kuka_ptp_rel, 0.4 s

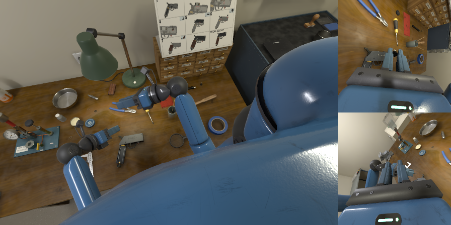R joints -1 -6 133 61 -84 170, 437 -18 358, 36 88 -32, 66 -48 -58, 19. L joints 1 -11 116 45 -80 170, 442 66 174, 36 -69 -63, -34 -73 60, 15. Torso joints 727. Base. Head -29 63. Camera 85 -30 873, 40 -22 -89, -48 -88 0

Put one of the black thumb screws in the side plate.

R: PTP_REL {A1 1.89, A2 -2.26, A3 7.61, A4 -25.32, A5 -8.27, A6 -2.08}
L: PTP_REL {A1 -22.12, A2 9.39, A3 -3.78, A4 -28.73, A5 -13.72, A6 0.73}
L: GRIP(10.0)
